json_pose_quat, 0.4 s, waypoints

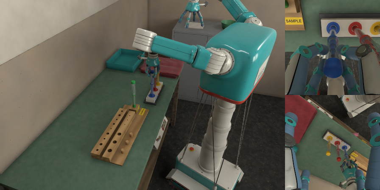R 359 -110 477, 0 0 -100, -19 98 0, 126, tips 0 -73 123, 72 0 123, 0 72 123, -72 0 123. L 438 182 206, 1 1 -100, 91 -42 0, 22, tips 0 18 123, 17 0 123, 0 -17 123, -18 0 123. Base. Camera -255 1131 903, 51 -63 -59, -78 -63 -1
{"right": {"position": [0.359, -0.110, 0.477], "rotation": [0.001, -0.094, 0.996, -0.002], "gripper": 0.126, "thumb": [0.000, -0.073, 0.123], "index": [0.072, 0.000, 0.123], "middle": [0.000, 0.072, 0.123], "ring": [-0.072, 0.000, 0.123]}, "left": {"position": [0.438, 0.182, 0.206], "rotation": [0.003, -0.844, -0.537, -0.007], "gripper": 0.022, "thumb": [0.000, 0.018, 0.123], "index": [0.017, 0.000, 0.123], "middle": [0.000, -0.017, 0.123], "ring": [-0.018, 0.000, 0.123]}, "base": [0.000, 0.000, 0.000]}

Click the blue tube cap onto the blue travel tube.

{"left": {"gripper": 0.038, "thumb": [0.000, 0.026, 0.123], "index": [0.026, 0.000, 0.123], "middle": [0.000, -0.026, 0.123], "ring": [-0.026, 0.000, 0.123]}}
